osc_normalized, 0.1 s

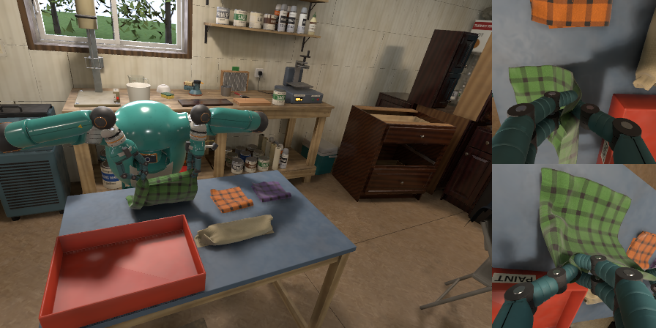R 441 -75 167, 4 37 -93, -39 86 33, 0, tips 0 -4 142, 12 8 145, -12 8 145. L 446 120 155, 5 -10 -99, 100 2 5, 0, tips 0 3 143, 12 -4 144, -12 -6 145. Base. Camera 1330 -113 689, -79 40 -46, 40 91 11

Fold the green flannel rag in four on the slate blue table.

[0.051, 0.001, -0.057, 0.000, 0.000, 0.000, 1.00, 0.000, 0.000, 0.000, 0.000, 0.000, 0.000, 0.000, 0.000, 0.000, 0.051, 0.001, -0.057, 0.000, 0.000, 0.000, 1.00, 0.000, 0.000, 0.000, 0.000, 0.000, 0.000, 0.000, 0.000, 0.000, 0.000, 0.000, 0.000]
